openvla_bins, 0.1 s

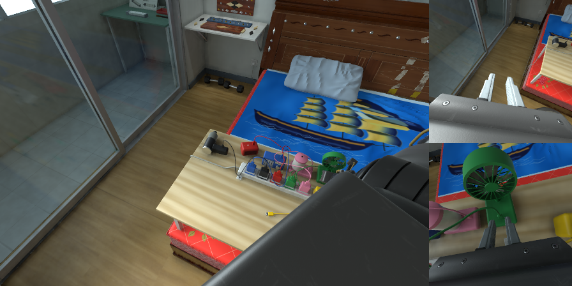R 506 156 906, 25 9 96, 92 29 -27, 21. L -568 184 446, -2 -17 99, 97 22 5, 25. Base. Head -35 48. Camera 1602, 0 -67 -74

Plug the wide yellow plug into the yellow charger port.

127 125 122 128 128 128 49 128 128 128 128 128 128 59 128 128 128 128 128
